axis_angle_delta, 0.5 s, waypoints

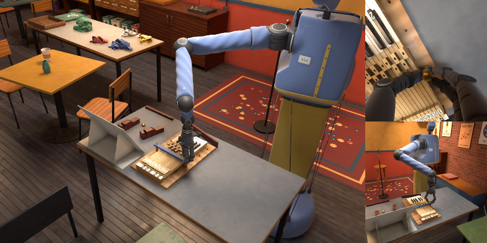R 684 -527 96, 0 0 -100, 70 71 0, 26, tips 0 -25 176, 15 24 178, -15 24 178. Base. Camera 1999 87 1293, -75 -37 -55, -45 89 2

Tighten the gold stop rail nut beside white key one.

position: 0.2 -0.1 0.0; rotation: 0.00 0.00 1.00 54.0; gripper: 2.6; thumb: 0.0 0.1 0.0; index: 0.0 0.0 0.0; middle: 0.0 0.0 0.0
base: 0.0 0.0 -0.1
